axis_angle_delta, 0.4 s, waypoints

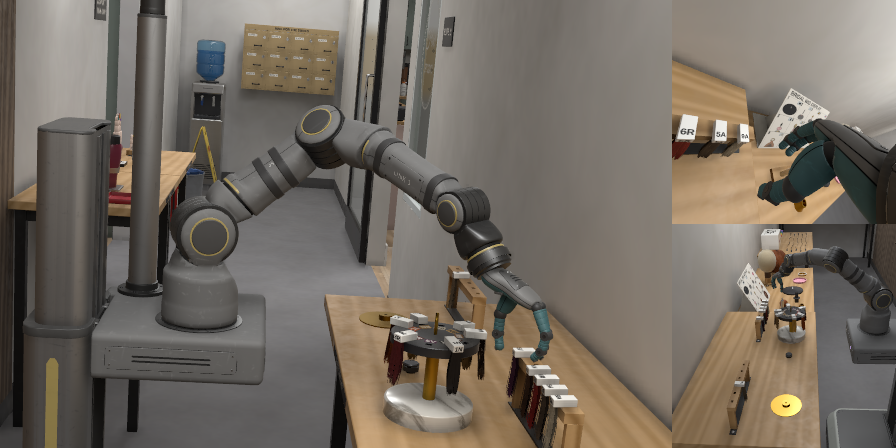R 535 -299 190, 1 -7 -100, 69 -73 6, 50, tips 13 8 105, 18 70 106, 3 71 106. Base. Camera 146 -1509 594, 9 98 -19, 99 -8 8

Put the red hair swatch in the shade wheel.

position: 6.5 6.5 -3.0; rotation: 0.02 -0.05 1.00 37.0; gripper: 5.0; thumb: 0.0 0.0 0.0; index: 0.0 0.0 0.0; middle: 0.0 0.0 0.0
base: 0.0 0.0 0.0
